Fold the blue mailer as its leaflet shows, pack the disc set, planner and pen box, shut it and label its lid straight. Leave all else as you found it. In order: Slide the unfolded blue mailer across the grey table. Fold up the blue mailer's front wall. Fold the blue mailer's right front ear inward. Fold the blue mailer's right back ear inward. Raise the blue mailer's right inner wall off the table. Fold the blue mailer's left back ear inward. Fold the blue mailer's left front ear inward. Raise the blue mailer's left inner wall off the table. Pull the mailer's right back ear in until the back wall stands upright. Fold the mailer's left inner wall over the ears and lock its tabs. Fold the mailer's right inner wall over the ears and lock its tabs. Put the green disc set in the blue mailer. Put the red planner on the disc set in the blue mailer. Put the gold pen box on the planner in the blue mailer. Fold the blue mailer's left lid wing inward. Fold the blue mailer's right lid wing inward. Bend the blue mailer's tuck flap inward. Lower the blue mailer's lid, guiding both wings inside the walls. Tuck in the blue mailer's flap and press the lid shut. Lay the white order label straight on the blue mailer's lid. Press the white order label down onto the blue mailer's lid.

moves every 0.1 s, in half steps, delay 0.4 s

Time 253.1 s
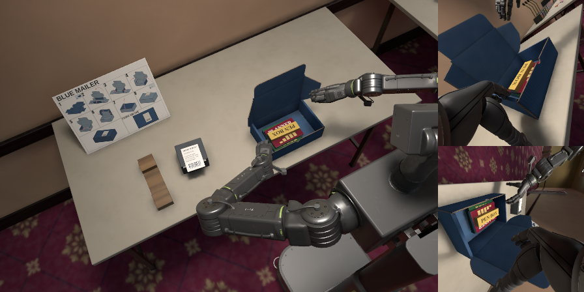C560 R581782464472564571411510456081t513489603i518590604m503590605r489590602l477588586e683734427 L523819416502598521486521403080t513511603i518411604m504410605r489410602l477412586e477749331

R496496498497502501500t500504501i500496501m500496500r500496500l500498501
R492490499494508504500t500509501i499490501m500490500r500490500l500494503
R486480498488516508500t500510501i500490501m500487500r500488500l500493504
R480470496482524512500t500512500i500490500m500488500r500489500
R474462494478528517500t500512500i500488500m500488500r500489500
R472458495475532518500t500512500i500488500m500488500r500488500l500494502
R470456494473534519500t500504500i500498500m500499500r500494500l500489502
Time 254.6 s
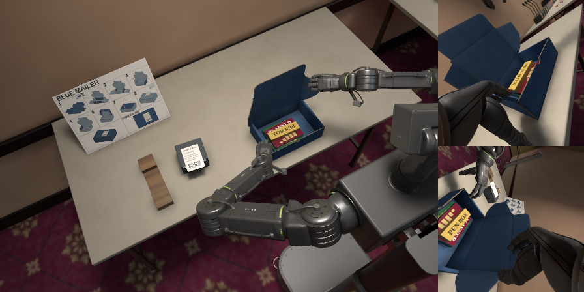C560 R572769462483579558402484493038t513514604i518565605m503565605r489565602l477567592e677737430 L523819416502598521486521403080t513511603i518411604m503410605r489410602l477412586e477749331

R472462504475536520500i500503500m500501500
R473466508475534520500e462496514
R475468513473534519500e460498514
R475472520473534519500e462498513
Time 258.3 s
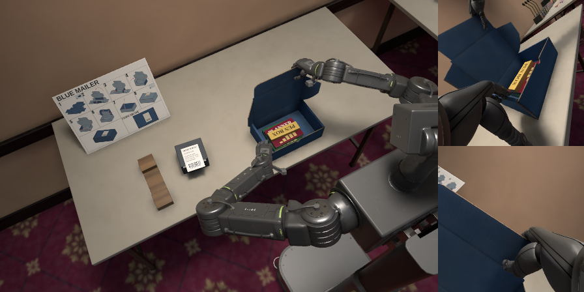C560 R553772480467592520458466584005t513531604i518548605m503549605r489551602l477552592e650751434 L523819416502598521486521403080t513511603i518411604m503410605r489410602l477412586e477749330

R504514491547500524500e515560459
R503514493547500524500t499500500i500499499m500501500l500501500 Lm501519502
R503516493547500524500t499501500
R502518494547500524500
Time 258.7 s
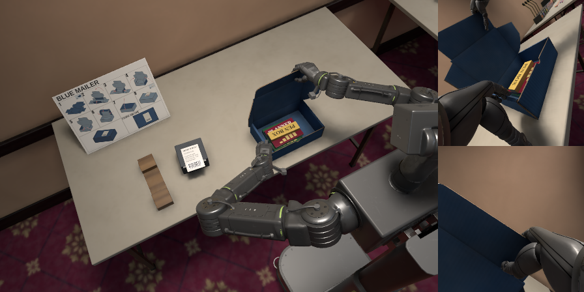C560 R553772479456580541463442573010t513527605i518551606m503549605r489551602l477552592e655759430 L523819416502598521486521403080t513511603i518411604m503409605r489410602l477412586e477749331

R502518496547500524500
R501520498547500524500t500502499e484558450
R499520502547502524500
R498522506547502524500i499498500
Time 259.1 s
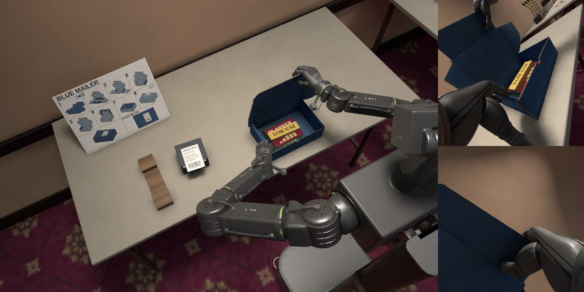C560 R554772478446559560473420554012t513526605i518552605m503550605r489551602l477553592e657771421 L523819416502598521486521403080t513511603i518411604m503410605r489410602l477412586e477749331

R496522509547500524500t499502500
R494520510547500524500t499498500i500501500m500503500r500504500l500503500
R493520512547498524500t500497500 Lm500519501
R493518512547498524500r500503500
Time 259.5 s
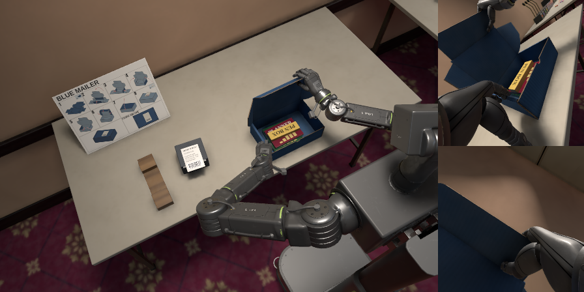C560 R554773477441539571483408536011t513527604i518552605m503550605r489551602l477553592e656777416 L523819416502598521486521403080t513511603i518411604m503410605r489410602l477412586e477749331

R492516510544498520500t500493500i500506500m500507500r500506500l500506500
R495510507538498518500t500488500i500513499m500512500r500509500l500511500
R503502493518500509500t500484500i499520498m500514500r500514500l499515500
R511492479498500499500t500487500i499518498m500512500r500512500l500510500
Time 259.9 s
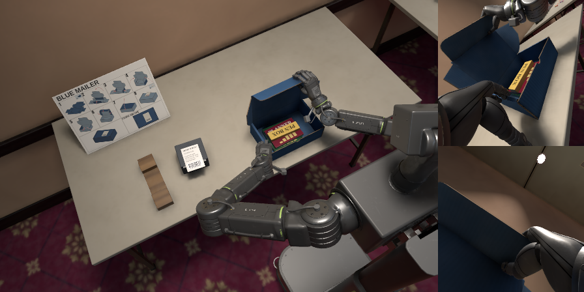C560 R553775479438513578494401512014t512527604i518553605m503553605r489553602l477555592e650779414 L523819416502598521486521403080t513511603i518411604m504410605r489410602l477412586e477749331

R516484467482500491500i499513499r500508500l501505500 Lm501518503
R520480461475500487500t501500500i500503500m500501500r500502499l501500500
R522474457471500486500t500496500i500503500m500504500r501505499l500505499
R524466452471500486500t500491500i501507500m500509500r501511499l500509498
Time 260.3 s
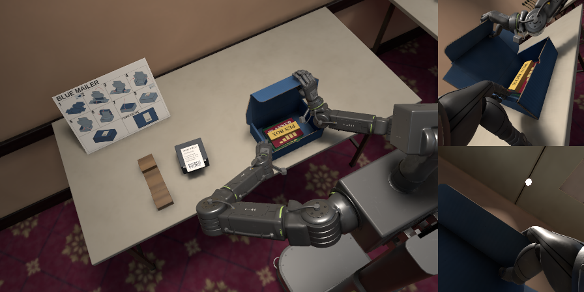C560 R552776480437492577504400492038t512515604i518567605m503564605r489563603l477566592e642779416 L523819416502598521486521403080t513511603i518411604m503410604r489410602l477412586e477749331

R527456444475500487500t500485500i501514499m500514500r501513500l499512496 Lm500519503
R530448439479500489500t500484499i501509500m500516500r500515500l500511495
R532446433486500492500i500502500l500509496
R532452433i500499501
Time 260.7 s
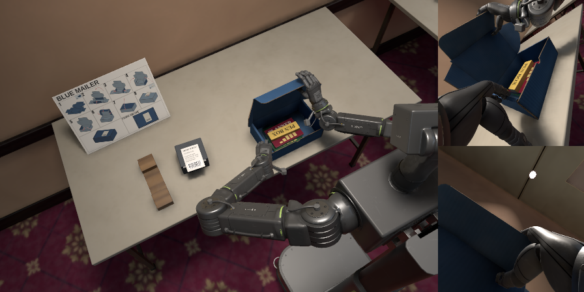C560 R555774474437504578498400504053t513509604i517579604m503570605r489571602l477572592e651780413 L523819416502598521486521403080t513511603i518411604m504410605r489410602l477412586e477749331

R526464442500498500500
R520474456
R513486473503500503500i500499500
R506494485504500502500
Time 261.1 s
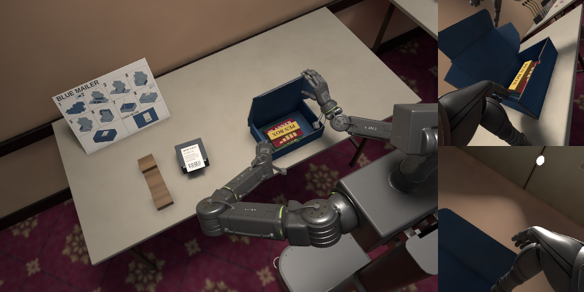C560 R560767465438519577492402517081t512491604i518590604m503588605r490589602l477586587e662781408 L523819416502598521486521403080t513511603i518411604m503410605r489410602l477412586e477749331

R502498494
hold
hold
R511504500497498497500 L500508496
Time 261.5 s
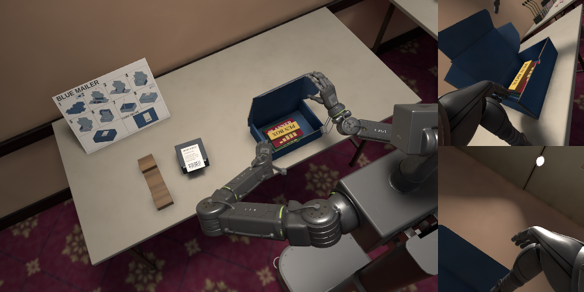C560 R564762457438519576491402517081t512489603i518590604m503590605r490590602l477587586e667781406 L523819416502598521486521403080t513511603i518411604m503410605r489410602l477412586e477749331

R524512499493496491500 L498494495
R551524497488492482500 L490468494493502495500
R575536496482488475500 L480440492497502490500
R591544494476484469500e614412502 L462410493504506480500m500503500
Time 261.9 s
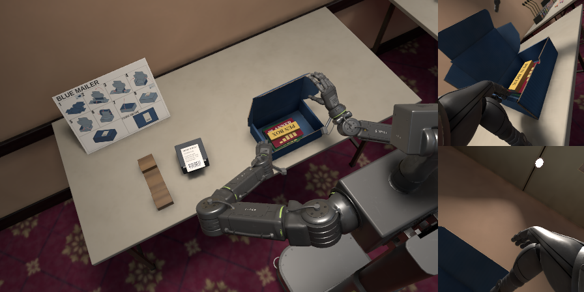C560 R564762457438518576492402516081t512489603i518589604m503590605r490590602l477587586e667781405 L523819416502598521486521403080t513511603i518411604m503410605r489410602l477412586e477749331

R597552497473482465500e613396503 L445394491507508473500m500487498
R592564501472482463500e598394504 L435390490509508467500m500484498
R583576508472482463500e577404502 L431390495512510461500m500488498
R572586514473482461500 L429400516515508459500
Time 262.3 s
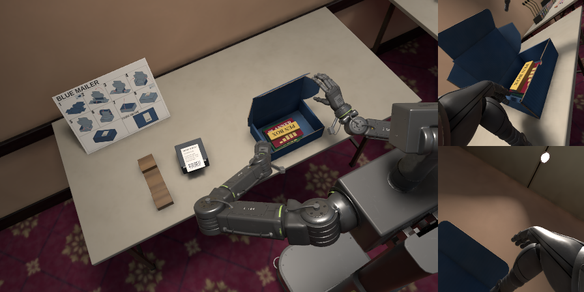C560 R570766457437527573484404521081t512489603i518589604m503590605r490590602l477587586e676777405 L522816415505598519486519403079t513511603i518411604m504426608r489410602l477412586e475746330

R565594520473482461500 L418408542518506457500e509350558
R562598523473482461500 L413428570517506459500e520390588
R558596526470482462500 L415448591514508460500e524454599
R548582535470482462500 L426466601512510461500e524514599
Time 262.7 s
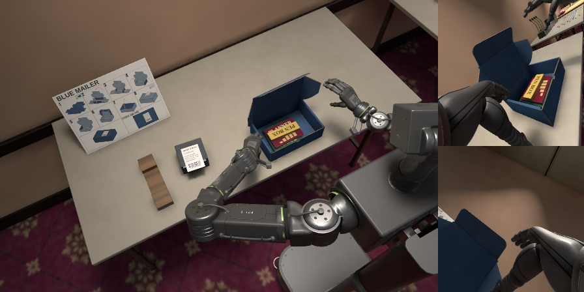C560 R585776457438549561463413532081t512489603i518589604m503590605r490590602l477587586e692761405 L514799414521595522485525404080t513511603i518411604m504412606r489410602l477412586e471731322

R534558542472482463500 L435478605511510463500e528552596
R516526550477484467500e490466535 L449486593511508468500e526570584
R502498553481488473500e469426570 L459492578509506473500e531574571
R489480552481488477500 L468494567509504478500e529574566
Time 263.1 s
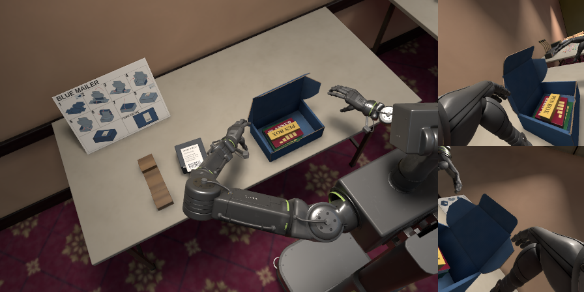C560 R594792460445569546442428539081t512489603i518589604m503590605r490590602l477587586e698752406 L502787424543585529489537408080t513511603i518411604m504410605r489410602l477412586e473713333

R486470559483488478500 L479496561508504480500e534576564
R488464566482490475500 L498502558507502483500e537568558
R490462572483490473500 L518508557505502487500
R493460570487492475500 L533510552504500491500
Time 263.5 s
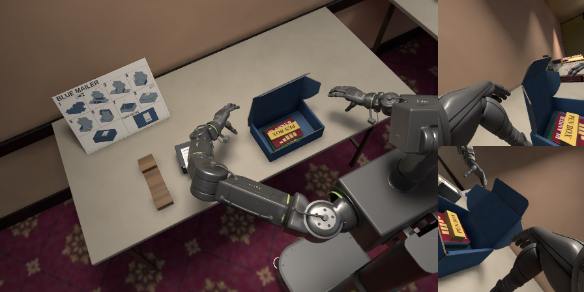C560 R598800466456584531427446542081t512489603i518589604m503590605r490590602l477587586e696747411 L493783440560574531491544411080t513511603i518411604m504410605r489410602l477412586e477721347

R496462563489492478500 L540510540503500493500
R496468546492494484500 L537508526502500496500
R497478527 L525504513
hold
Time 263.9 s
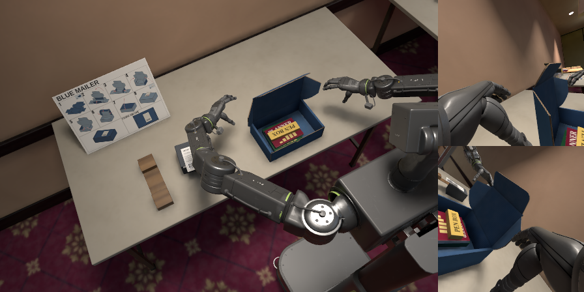C560 R595796475464591519419459541081t512489603i518589604m503590605r490590602l477587586e687730425 L491783450567567532494548412080t513511603i518411604m504410605r489410602l477412586e482731356

R499496502500500496500
R501498498
hold
hold
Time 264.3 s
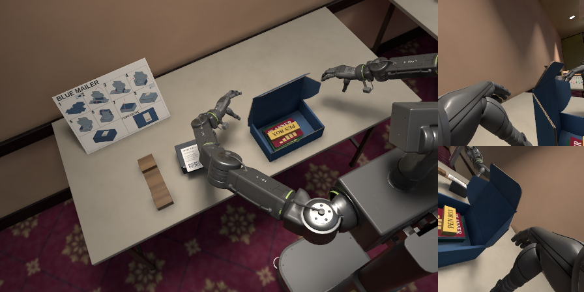C560 R595792483472595513414469540081t512489603i518589604m503590605r490590602l477587586e677717431 L496784456569565532495549413080t513511603i518411604m504410605r489410602l477412586e486734361

hold
hold
hold
L502496494
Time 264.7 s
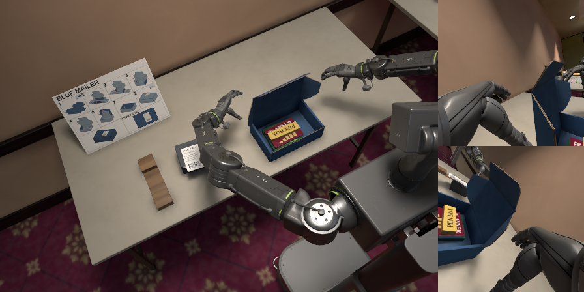C560 R595791484474596513413471540081t512489603i518589604m503590605r490590602l477587586e676715432 L497785456569565532495549413080t513511603i518411604m504410605r489410602l477412586e486735361

R502498496
L502496494
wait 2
R499498497
R495498496 L504498500
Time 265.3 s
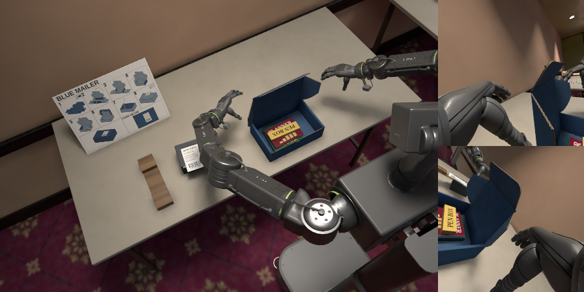C560 R595791484474596513413471540081t512489603i518589604m503590605r490590602l477587586e676715432 L497784456569565532495549413080t513511603i518411604m504410605r489410602l477412586e486734360

R488498493 L512498503
R476498490 L523498512
R466498488 L534498516
R461500484 L544498514
R461500480 L550500505
R467500469 L552500495
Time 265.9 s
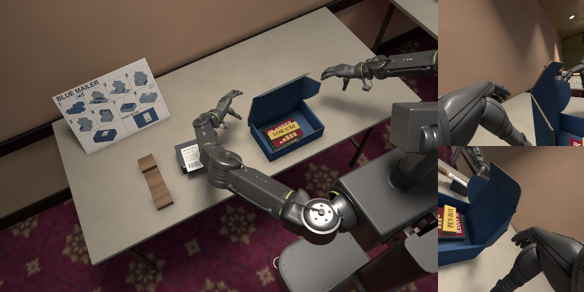C560 R594791483474596513413471540081t512489603i518589604m503590605r490590602l477587586e675715432 L498784456569565532495549413080t513511603i518411604m504410605r489410602l477412586e486734361

R474498459 L554500485
R479500452 L554500479500502500500
R479500450i500501500 L555502477502504501500
R477502451 L553504476
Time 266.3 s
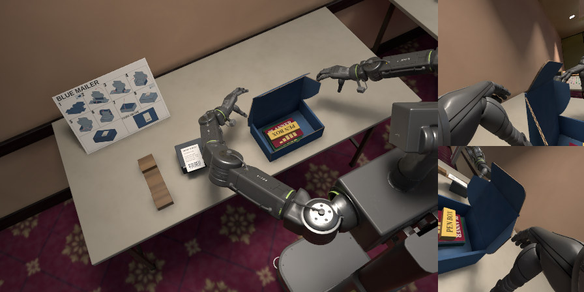C560 R588791482474596512413471540081t512489603i518589604m503590605r490590602l477587586e672714433 L504784458569565532495549413080t513511603i518411604m504410605r489410602l477412586e486734362

R474502457i501502500 L551504476502504501500
R478502465 L541504480t503500500
R482502475 L531502482t504500500
R490500483i502504498 L520502489t505499501
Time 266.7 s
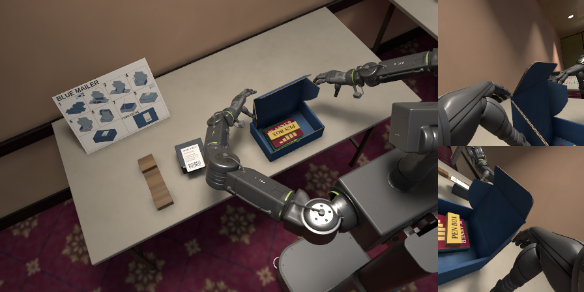C560 R585791475474596513413471541081t512489603i517588604m503590605r490590602l477587586e671713434 L512785456569565532494549413080t511511603i518411604m504410605r489410602l477412586e484733359

Ri503504498 Lt505498501
Ri503505498
Ri503506498 Lt505497501
Ri504507497
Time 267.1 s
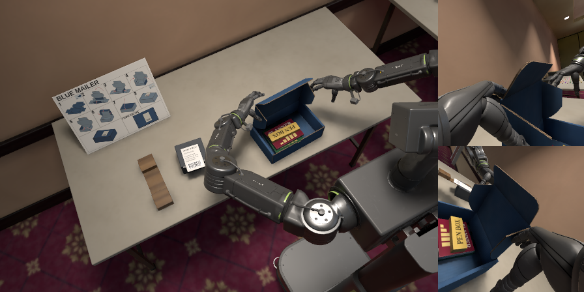C560 R581792470474596513413471541081t512489603i516587605m503590605r490590602l477587586e670713434 L519786453569565531492549413080t510512602i518411604m504410605r489410602l477412586e483733356

Ri504507497 Lt505497501
hold
Ri503506498
Ri503507497 Lt504497501
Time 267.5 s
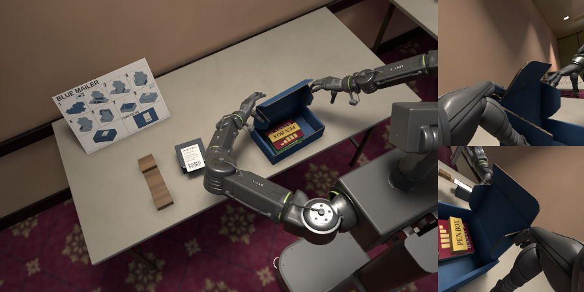C560 R580792469474596513413471541081t512489603i517587605m503590605r490590602l477587586e670713434 L520786453570565531492549413080t512512602i518411604m504410605r489410602l477412586e482733356

hold
Lt504496501
R500500496i503505498 L503500493
R505508483502490501500 L517510464503500503500
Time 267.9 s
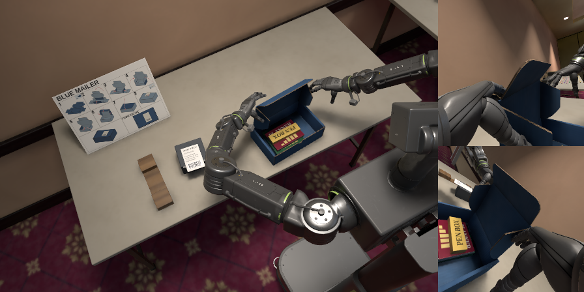C560 R580792469474596513413471541081t512489603i518589604m503590605r490590602l477587586e669713434 L520786453570565531492549413080t513512603i518411604m504410605r489410602l477412586e482733356

R510518470502482501500 L530518437506502507500
R514522465500482500500 L536522433507506509500
R516522467i502501500 L533520446508512508500t502499500e490510477
R514522471i502500500 L526520463508516508500t502499500e500504496
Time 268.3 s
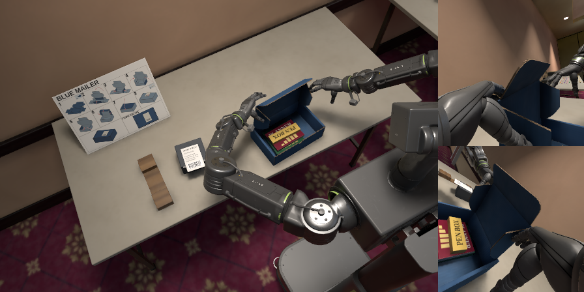C560 R580792469474596513413471541081t512489603i518591604m503590605r490590602l477587586e670714434 L520786452569565531492550414080t513510603i518411604m504410605r489410602l477412586e482734355

R514522476500498500500i502500500 L521522474505516509500t501499500e504498510
R514526476i501500500 L522524479503512514500t502499500e503498508
R514528476i501500500 L524526479501508520500
R514530476 L524528479499506523500t501499500i500503501
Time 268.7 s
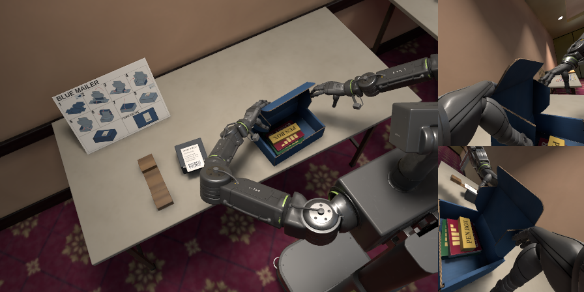C560 R582795465473596511411471534081t512489603i519593603m503590605r490590602l477587586e672717433 L524789444568567531488552415080t515508603i518410604m504410605r489410602l477412586e479735349

R514530476i500499500 L524530479498504525500
R514532477 L520532482497504527500t501499500
R513532479 L519534484497502527500i501505502
R512534481 L517534485497500523500t499497501i500505502m500503500r500504500l499503502
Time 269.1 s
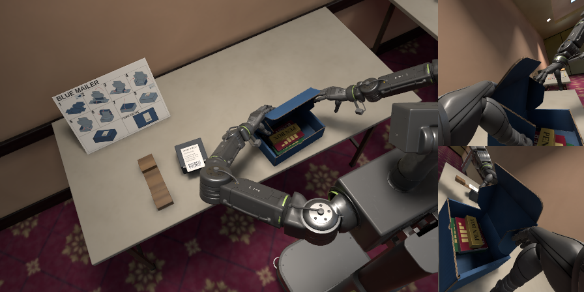C560 R584799461473596511410471533081t512489603i519591603m503590605r490590602l477587586e675720432 L527793440565570528478553418080t515508603i517409603m504410605r489410602l477412586e479735349

R511532483 L513534484499498517500r500505500
R509532484 L511534485498496514500t499497501
R508532486 L508534486499494513500t500497501
R507534488 L507534488497494512500i499507502
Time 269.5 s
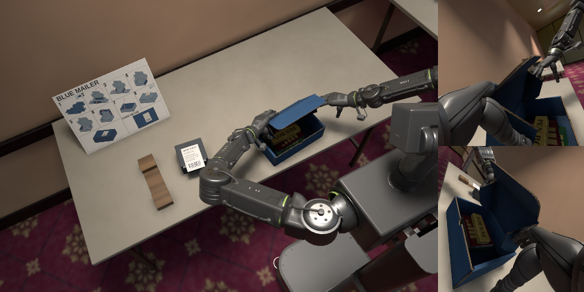C560 R586804458473596511410471533081t512489603i518589604m503590605r490590602l477587586e678725431 L530798438555579527470549418080t514508603i518407603m504410605r489410602l477412586e479735349

R506532490i501500500 L505532489498494510500t501497501
R505524493i501499500 L503524493t502497501i499506502
Ri500498501
Ri500497501
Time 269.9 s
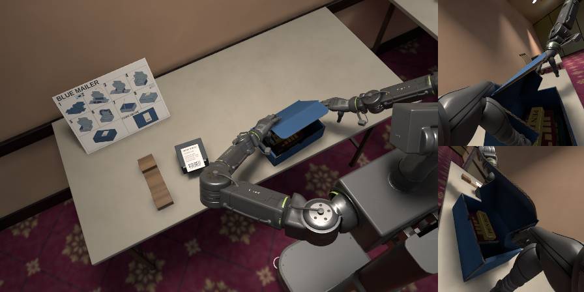C560 R588810455473596511410471533081t512489603i518589604m503590605r490590602l477587586e679730430 L532803435548583528467546418080t513508603i518407603m504412605r489415603l476415588e479738347

Ri500497501 Lt502498501i498505502
Ri501497501 Lt503500500i498504502
L498504499t502501499
Ri501499501 Lt502502500i499503501m499500501
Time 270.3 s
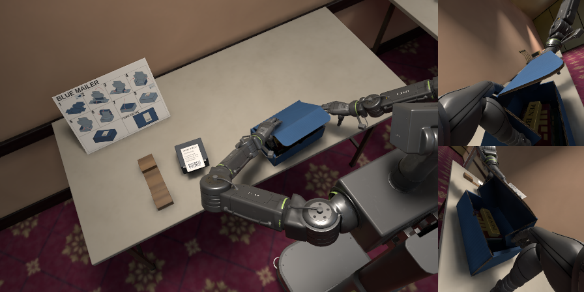C560 R589814454473596511410471533081t512489603i517587604m503590605r490590602l477587586e680734429 L533806434544585529467545417080t513507604i519408603m504412605r489415603l476415588e479742345

Ri501499500 Lt501502500i499502501
Lt501501500i499501500
Ri501501499 Li499501500
L501502498499498502500
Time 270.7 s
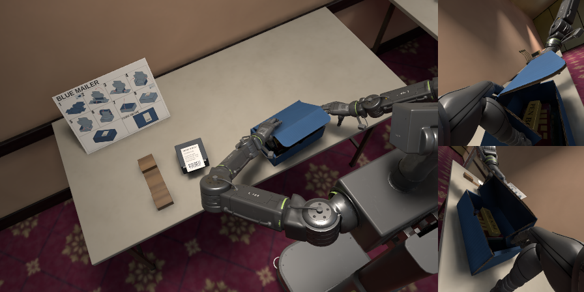C560 R589814454473596511410471533081t512489603i517583606m503590605r490590602l477587586e680734429 L533807434544585529467545417080t513509603i518408603m504412605r489415603l476415588e479742345

Rt500501500i501498501m500498500r500499500l500498501 Lt501500500
R506496500t500507501i500495500m500492500r500493500l500494503
R516492502t500512501i500496499m500488500r500488500l500490505
R536482506t500514501i500498499m500488500r500487500l499495502
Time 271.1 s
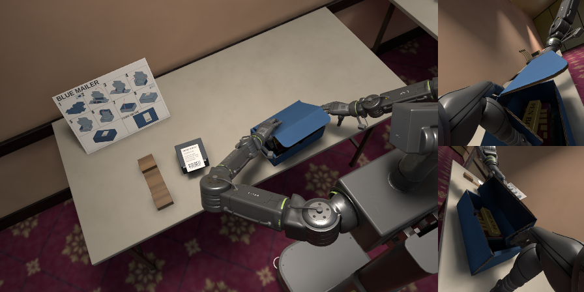C560 R589814454473596511410471533081t512489603i517581606m503590605r490590602l477587586e680734429 L532807434544585529467545417080t513512603i518409603m503411606r489415603l476415588e479742345

R552466511501502503500t500506500i500497499m500495500r500494500l500496502 Lt502498500
R553438513504506506500t500504500i500497500m500495500r500495500l500498501
R541408515505510509500t500509500i500494500m500497500 Lt503497501
R526386511508514512500t500502500i500499500m500499500r500498500 Lt504493503m500502500
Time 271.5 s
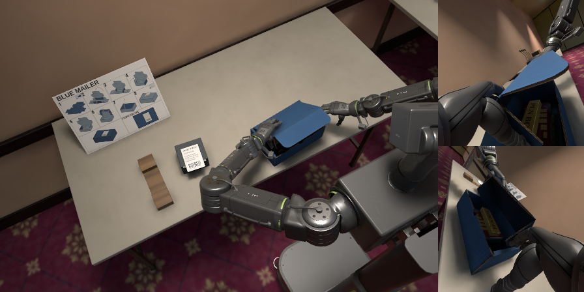C560 R590814455473596511410471533067t513499604i517576605m503580605r490581602l477578591e682734428 L532807434543585529467545417080t512513602i518409603m503411606r489415603l476415588e479742345

R514374508507516514500m500499500 Lt504491503i499502501
R494374498509520515500e537458468 Lt504491503m500502500r500501500l501501500
R476380486510520517500e530484475 Lt503492502i499506502m500505500r500504500l501503501
R447404465511520515500e507506494 Lt501496501r500504500l500503501e502500505
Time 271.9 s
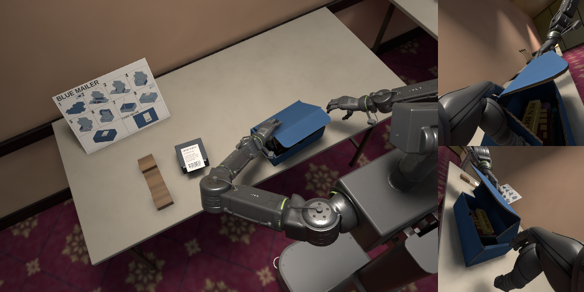C560 R597806457471595513412468535056t513506604i517573605m503574605r490575602l477576591e688729424 L533807434543585529467545417080t512512602i518409603m503411606r489415603l476415588e479742345

R424428447511520515500e479516519 Lt501499500l500502501e501500503
R406452433509520515500e446518547 Lt500501500
R396466427510518517500e419522564 Li499505502m500503500
R390476425510518517500e395524576
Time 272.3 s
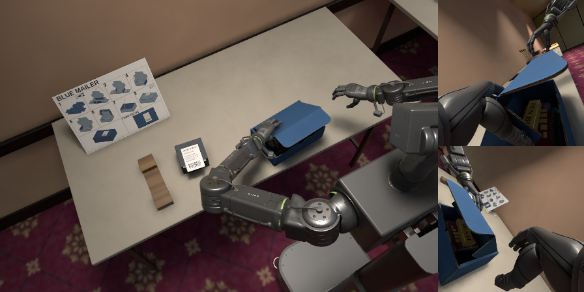C560 R597786458465591521419459542055t512506604i517573605m503574605r490574602l477576592e695722418 L532807434544585529467545417080t515506605i518408603m503412605r489416603l477417588e479742345

R389484424510518517500 Lt500499500i500504501
R389494422510518517500
R391504423508518516500e341558560
R393512424508516516500
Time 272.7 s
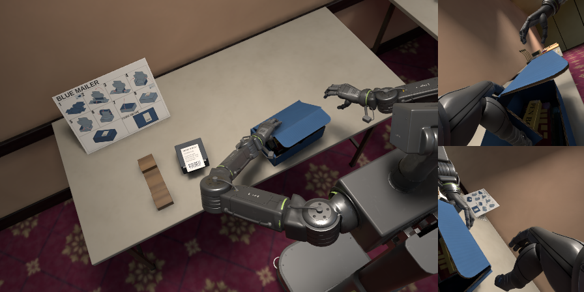C560 R584777449461587530427451548055t512506604i517573605m503574605r490574602l477576592e689724423 L532807434544585529467545417080t514509604i518409603m503413605r489419602l477419589e479742345

R398518428509516515500e351600516 Lt500498501
R415518439508512512500e395628487
R438514455505510509500e442642463 L501502498
R468508474504508506500e477610462 Lm500501500
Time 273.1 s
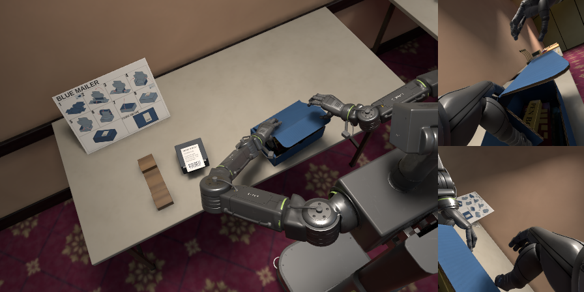C560 R564776436457581539438442552055t512506604i517573605m503574605r490574602l477576592e661733437 L532807434543585529467545417080t513510603i518410604m503414605r489419602l477419589e479742345

R487504488e494566474
hold
hold
hold
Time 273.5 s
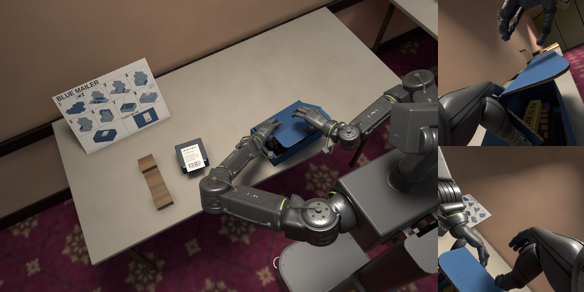C560 R551778428455577545444436553055t512506604i517573605m503574605r490574602l477576592e649748436 L532807434544585529468545417080t513510603i518410604m503414605r489419602l477419589e479742345

Lt500498501
hold
hold
hold
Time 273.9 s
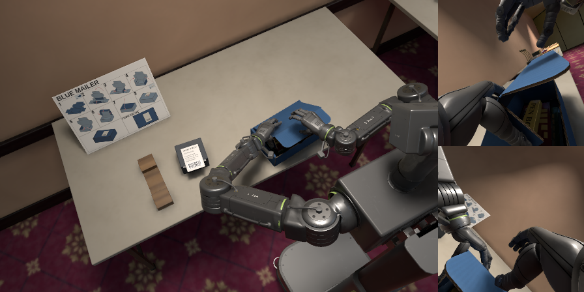C560 R550778427455576546447435554055t512506604i517573605m503574605r490574602l477576592e648756432 L532807434544585529468545417080t513510603i518410604m503414605r489419602l477419589e479742345

hold
R502500501
hold
hold
R503498499
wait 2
R503504499
R501512498e506518490
R502524496e512532481
R502536496498500499500e515544474
R500544500493500495500e514546471
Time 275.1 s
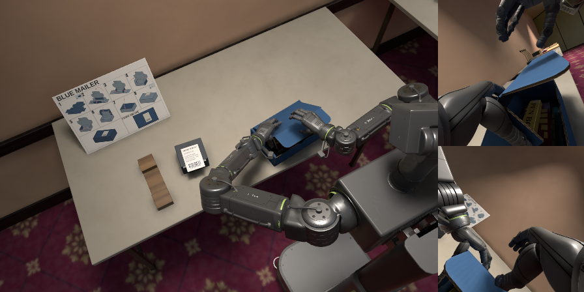C560 R550778427455576546447435554055t512506604i517573605m503574605r490574602l477576592e648756432 L532807434544585529468545417080t513511603i518410604m503414605r489419602l477419589e479743345

R498548506491500490500e510544471
R494546510488500487500e505536476 L496496500
R492544514486500486500e498524484 L489492506
R490534513487500488500 L469494518494496508500
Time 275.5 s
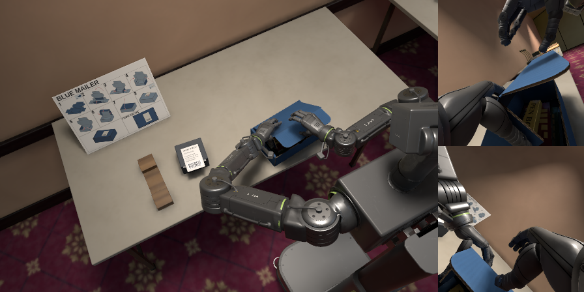C560 R550781427455576546446435554055t512506604i517573605m503574605r490574602l477576592e649760430 L532807434544585529468545417080t513511603i518410604m503414605r489419602l477419589e479742345

R493526512490500492500 L450498531491490516500
L433512542489484528500
L424526549486480535500t499500500i500495498m500495500r500491499l500493497
L420536553483478541500
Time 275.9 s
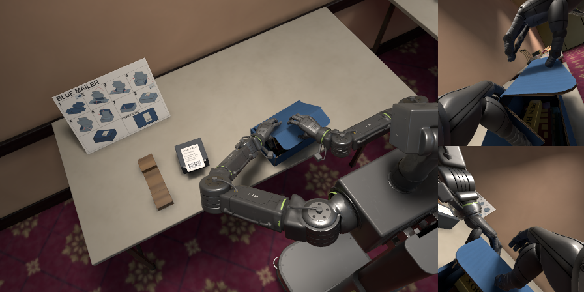C560 R549790428460582541442443558055t513505604i517573605m503574605r490574602l477576592e650766426 L531806435543585529468545417080t513511603i518413605m503415605r489419602l477419589e479741346

L422542552483478541500t500502499
L433554542487480536500l500498499
L452566528490484530500
Rt498501500 L475570509
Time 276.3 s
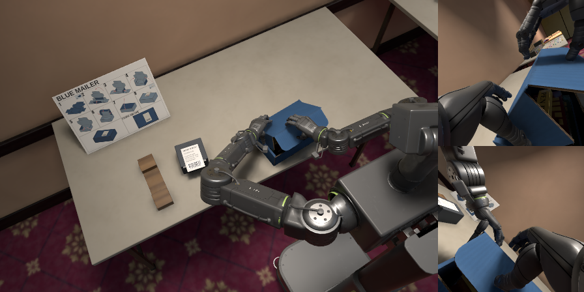C560 R548792429463585538440447560056t513505604i517573605m503574605r490574602l477576592e650766426 L522808440532591527469537412080t513509604i517416606m503414605r489417602l477417588e480736350

L493564495497494512500
Rt498501501 L505546487
L508524486
L506510490
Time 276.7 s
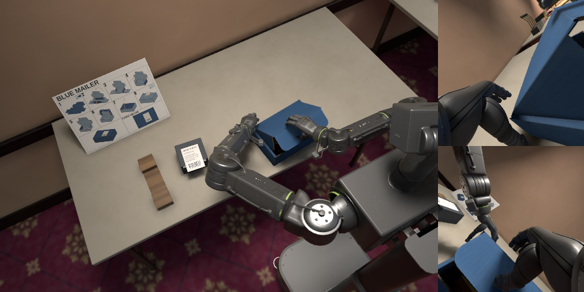C560 R548792429463585538440447560056t513505604i517573605m503574605r490574602l477576592e650766426 L509818448509597521473523406080t513511603i517414605m503410605r489410602l476412586e486735360

Rt498501500 Li501498499
Li502500500
hold
Li503501500
